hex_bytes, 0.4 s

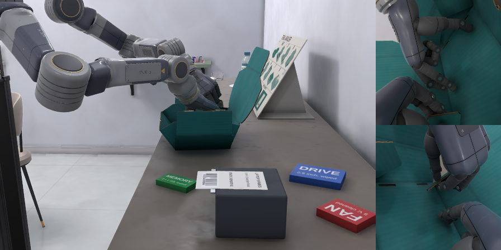R 31 326 1097, 0 100 5, 73 -3 68, 96, tips 15 -10 122, 23 106 124, 6 107 125, -10 40 66, -22 39 60. L 69 290 1203, 46 87 17, -35 0 94, 0, tips 15 -40 124, 23 -54 125, 6 -54 124, -11 -43 56, -22 -42 51. Base. Camera 342, 0 26 97, 100 1 0

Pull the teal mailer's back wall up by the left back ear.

80080080080080080018D80F7F57FA8008008008037F3801800800800800800800800800800800800800FFF7FD80F808800800800800800800800800800800800800800800800
